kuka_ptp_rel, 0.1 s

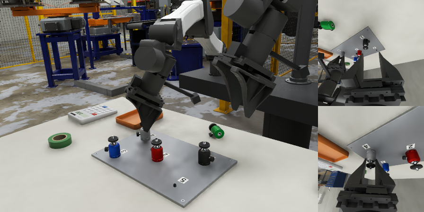R joints 25 62 41 57 115 50, 583 -99 45, 45 -26 -86, 49 87 0, 26. L joints 20 25 86 39 90 0, 498 143 136, 47 -17 -87, 33 94 0, 44. Camera 973 473 354, -57 -75 -34, -78 62 -5

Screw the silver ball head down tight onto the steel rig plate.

R: PTP_REL {A1 -0.29, A2 -2.07, A3 4.31, A4 -4.46, A5 -1.89, A6 -5.69}
R: GRIP(37.0)
